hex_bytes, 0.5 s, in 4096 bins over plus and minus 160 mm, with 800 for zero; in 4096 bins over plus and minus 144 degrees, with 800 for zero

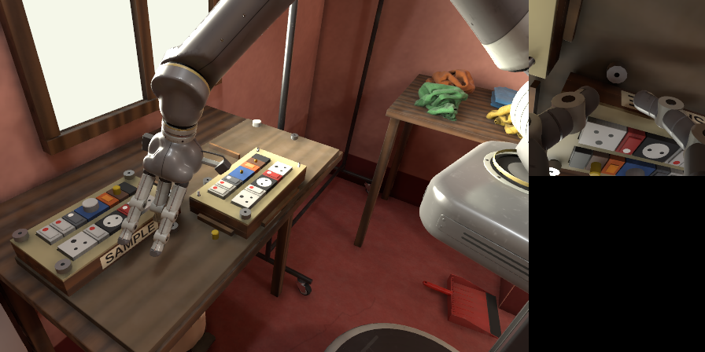R -161 477 568, -17 98 5, -23 0 -97, 32, tips 0 -29 175, 30 122 159, 0 26 178, -30 122 159. Camera 566, 4 57 82, 100 -7 0

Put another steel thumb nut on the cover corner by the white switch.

8467F898E7FA7FD801C98800800800800800800800800800800800800
